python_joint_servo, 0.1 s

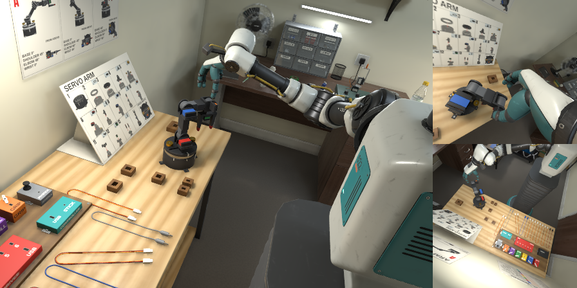R joints 17 64 101 38 -85 53, 468 -570 297, 4 4 -100, 70 -71 0, 70, tips 15 4 124, 24 90 126, 6 89 126, -10 40 66, -21 39 60. Torso joints 351. Base. Camera 235 440 758, 13 -83 -55, -95 -27 17
arm.servo_j([0.293, 1.111, 1.760, 0.663, -1.484, 0.924])
arm.gripper.move(0.070)
arm.move_thumb(0.015, 0.004, 0.124)
arm.move_index(0.024, 0.090, 0.126)
arm.move_middle(0.006, 0.089, 0.126)
arm.move_ring(-0.010, 0.040, 0.066)
arm.move_little(-0.021, 0.039, 0.060)
torso.move(0.351)
base.move(0.000, 0.000, 0.000)

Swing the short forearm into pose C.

arm.servo_j([0.351, 1.163, 1.776, 0.719, -1.537, 0.915])
arm.gripper.move(0.084)
arm.move_thumb(0.015, -0.006, 0.124)
arm.move_index(0.024, 0.100, 0.126)
arm.move_middle(0.006, 0.099, 0.126)
